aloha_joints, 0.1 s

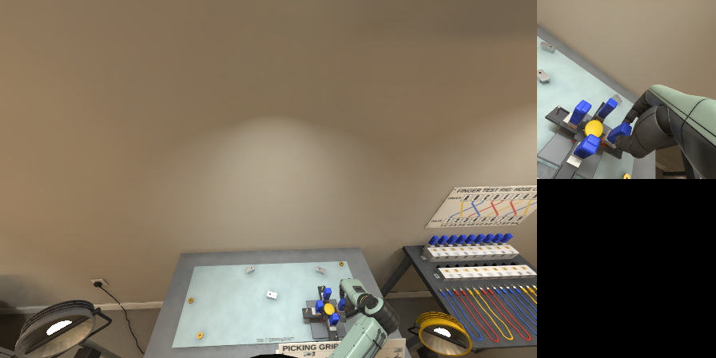R joints 48 4 98 29 -78 -52, 476 -282 191, 0 -1 -100, 100 6 0, 11, tips 20 34 149, 22 74 150, 8 54 76, -13 52 68. Torso joints 835. Base. Camera 117 6 1070, 80 5 -60, 7 -100 0
[0.842, 0.078, 1.702, 0.499, -1.360, -0.901, 0.09, 0.020, 0.034, 0.149, 0.022, 0.074, 0.150, 0.008, 0.054, 0.076, -0.013, 0.052, 0.068, 0.835, 0.000, 0.000, 0.000]

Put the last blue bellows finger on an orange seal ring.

[0.843, 0.071, 1.708, 0.506, -1.353, -0.916, 0.00, 0.022, 0.051, 0.144, 0.024, 0.055, 0.144, 0.008, 0.054, 0.076, -0.013, 0.052, 0.068, 0.835, 0.000, 0.000, 0.000]
